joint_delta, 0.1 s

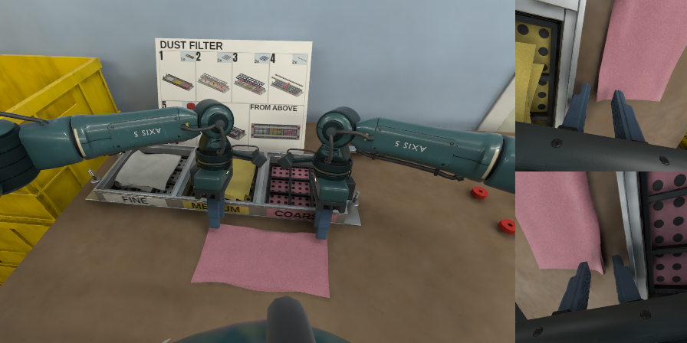R joints 81 27 -92 89 -81 92 -27, 419 -90 31, -31 1 -95, 95 -1 -32, 28. L joints 80 31 -90 90 -82 94 -32, 423 125 32, -32 0 -95, -95 3 32, 28. Torso joints 270. Base. Head 6 43. Camera 112 8 463, 73 7 -68, 10 -100 0

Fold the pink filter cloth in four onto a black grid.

R507502501510496502510503 L507505502513495499508502 B500500500
